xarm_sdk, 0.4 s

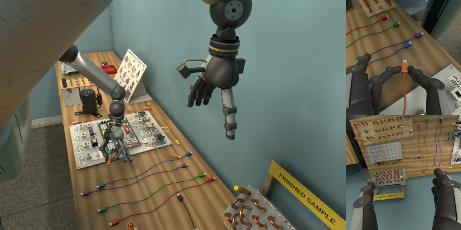R 540 -146 522, 0 0 -100, 0 100 0, 126, tips 0 -75 145, 23 74 147, 0 74 147, -23 74 147. L 330 287 70, -30 -63 -71, -86 50 -8, 8, tips 0 17 143, 23 -77 145, 0 -10 143, -23 -88 141. Base. Camera 262 -538 807, 34 78 -53, 92 -38 5
right.set_servo_cartesian([540.1, -145.9, 522.2, -179.9, -0.1, 179.9])
right.set_gripper_position(850)
right.move_thumb(0.0, -75.3, 145.1)
right.move_index(23.0, 73.6, 146.7)
right.move_middle(0.0, 73.6, 146.7)
right.move_ring(-23.0, 73.6, 146.7)
left.set_servo_cartesian([330.2, 287.1, 70.0, -173.9, -44.1, -124.5])
left.set_gripper_position(57)
left.move_thumb(0.0, 16.5, 142.9)
left.move_index(23.0, -76.7, 145.5)
left.move_middle(0.0, -9.6, 143.5)
left.move_ring(-23.0, -88.3, 140.5)
base.move(0.0, 0.0, 0.0)

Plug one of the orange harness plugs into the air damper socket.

right.set_servo_cartesian([539.9, -146.8, 522.0, -179.9, -0.1, 179.9])
left.set_servo_cartesian([372.0, 323.2, 128.0, -175.9, -21.9, -134.5])
left.set_gripper_position(0)
left.move_thumb(0.0, -16.4, 123.0)
left.move_index(23.0, -75.3, 145.7)
left.move_middle(0.0, 34.0, 108.1)
left.move_ring(-23.0, -88.0, 141.0)
base.move(0.0, -0.1, 0.0)
